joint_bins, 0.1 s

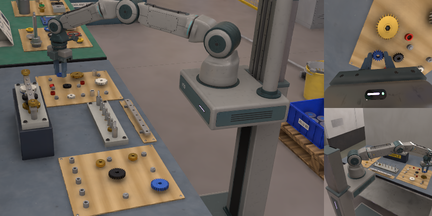R joints 42 77 8 37 -9 65 -74, 609 -460 38, 1 -1 -100, -61 79 -1, 34. Torso joints 580. Base. Camera 768 1485 870, -28 -84 -46, -96 29 5

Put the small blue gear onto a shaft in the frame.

128 117 128 140 128 126 128 0 128 128 128 128
